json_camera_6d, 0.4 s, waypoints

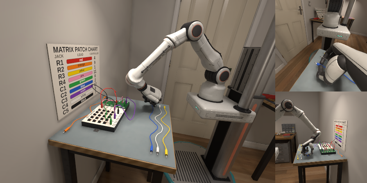R 103 83 927, -4 64 76, 99 10 -3, 0, tips 25 52 154, 26 77 156, 9 64 89, -14 61 79, -32 60 72. Base. Camera 413, 9 -94 -34
{"arm": {"position": [0.103, 0.083, 0.927], "rotation": [0.097, -0.759, 0.644, 0.994, 0.103, -0.029], "gripper": 0.000, "thumb": [0.025, 0.052, 0.154], "index": [0.026, 0.077, 0.156], "middle": [0.009, 0.064, 0.089], "ring": [-0.014, 0.061, 0.079], "little": [-0.032, 0.060, 0.072]}, "base": [0.000, 0.000, 0.000]}

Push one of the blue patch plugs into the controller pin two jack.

{"arm": {"position": [0.087, 0.063, 0.916], "rotation": [0.165, -0.692, 0.702, 0.986, 0.128, -0.106], "gripper": 0.000, "thumb": [0.027, 0.064, 0.148], "index": [0.028, 0.065, 0.149], "middle": [0.009, 0.064, 0.089], "ring": [-0.014, 0.061, 0.079], "little": [-0.031, 0.060, 0.072]}, "base": [0.000, 0.000, 0.000]}
